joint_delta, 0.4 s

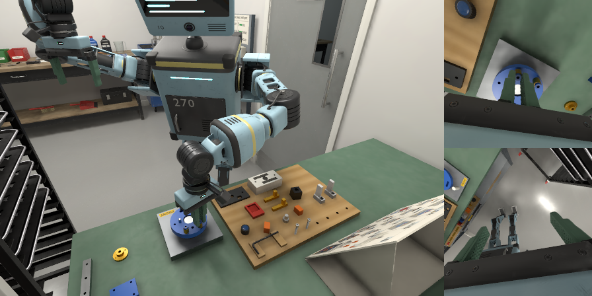R joints 138 47 -84 98 118 -115 58, 408 -257 410, 0 0 -100, 0 -100 0, 110. L joints 107 22 -101 70 -86 80 -80, 580 145 85, 1 0 -100, 79 -61 1, 11. Torso joints 480. Base. Camera 1008 296 603, -83 -16 -53, -19 98 0

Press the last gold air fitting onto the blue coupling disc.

R503499501498500498500500 L507499486501510493500489 T499 B500500500
